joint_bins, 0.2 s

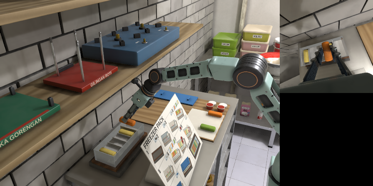R joints -25 31 -31 83 30 37 -16, 725 54 188, 56 7 -82, 1 -100 -8, 30. Torso joints 339. Base. Camera 168 881 825, 45 -77 -46, -87 -48 -5

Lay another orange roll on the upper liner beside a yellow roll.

112 147 117 110 129 133 147 1 129 128 128 128
